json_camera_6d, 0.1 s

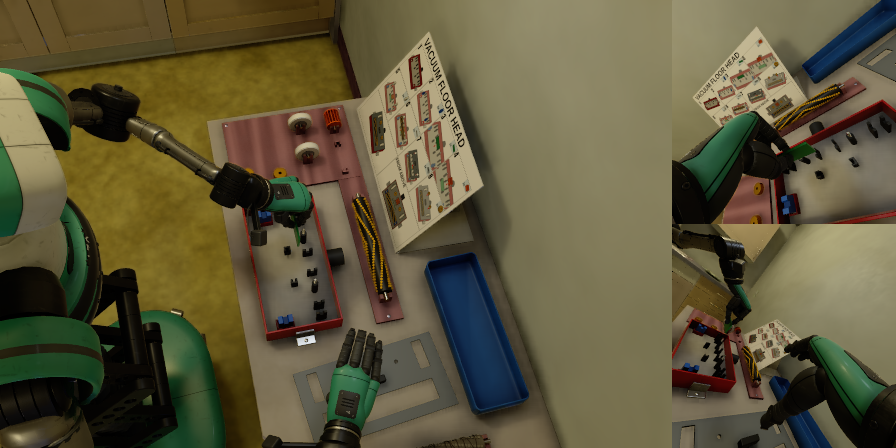R 21 247 1256, 11 -19 98, 20 -96 -21, 96, tips 15 -12 123, 21 106 124, 4 106 125, -13 107 122, -28 104 102. L -81 -3 1440, 0 42 91, -94 30 -14, 0, tips 15 -39 124, 17 -53 126, 7 -45 63, -10 -43 56, -22 -41 51. Base. Camera 2171, 5 -47 -88
{"right": {"position": [0.021, 0.247, 1.256], "rotation": [-0.974, -0.216, 0.069, 0.198, -0.958, -0.205], "gripper": 0.096, "thumb": [0.015, -0.012, 0.123], "index": [0.021, 0.106, 0.124], "middle": [0.004, 0.106, 0.125], "ring": [-0.013, 0.107, 0.122], "little": [-0.028, 0.104, 0.102]}, "left": {"position": [-0.081, -0.003, 1.440], "rotation": [0.336, 0.853, -0.399, -0.942, 0.304, -0.143], "gripper": 0.000, "thumb": [0.015, -0.039, 0.124], "index": [0.017, -0.053, 0.126], "middle": [0.007, -0.045, 0.063], "ring": [-0.010, -0.043, 0.056], "little": [-0.022, -0.041, 0.051]}, "base": [0.000, 0.000, 0.000]}

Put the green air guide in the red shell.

{"right": {"position": [0.021, 0.247, 1.255], "rotation": [-0.974, -0.216, 0.068, 0.198, -0.958, -0.205], "gripper": 0.096, "thumb": [0.015, -0.012, 0.123], "index": [0.021, 0.106, 0.124], "middle": [0.004, 0.106, 0.125], "ring": [-0.013, 0.107, 0.122], "little": [-0.028, 0.104, 0.102]}, "left": {"position": [-0.091, 0.040, 1.448], "rotation": [0.328, 0.858, -0.395, -0.945, 0.298, -0.136], "gripper": 0.000, "thumb": [0.017, -0.049, 0.121], "index": [0.018, -0.041, 0.121], "middle": [0.007, -0.045, 0.063], "ring": [-0.010, -0.043, 0.055], "little": [-0.021, -0.041, 0.051]}, "base": [0.000, 0.000, 0.000]}
